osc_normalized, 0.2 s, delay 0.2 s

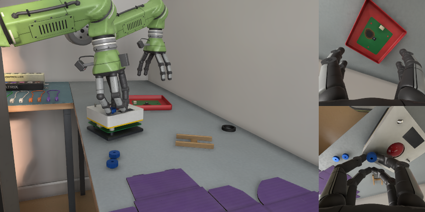R 378 48 91, 21 1 -98, -7 100 0, 19, tips 19 -18 146, 18 18 146, -18 4 146, -18 -7 146. L 367 453 127, 0 0 -100, -85 53 0, 126, tips 18 73 147, 18 -73 147, -18 -73 147, -18 73 147. Base. Camera 632 -545 270, -22 94 -26, 97 24 4

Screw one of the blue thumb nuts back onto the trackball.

[-0.026, -0.038, -0.002, -0.002, 0.000, -0.707, 0.93, 0.000, 0.000, 0.000, 0.000, 0.000, 0.000, 0.000, 0.000, 0.000, 0.000, 0.000, 0.000, 0.000, 0.000, 0.000, 0.000, 0.000, 0.000, -1.00, 0.000, 0.000, 0.000, 0.000, 0.000, 0.000, 0.000, 0.000, 0.000, 0.000, 0.000, 0.000, 0.000, 0.000, 0.000]
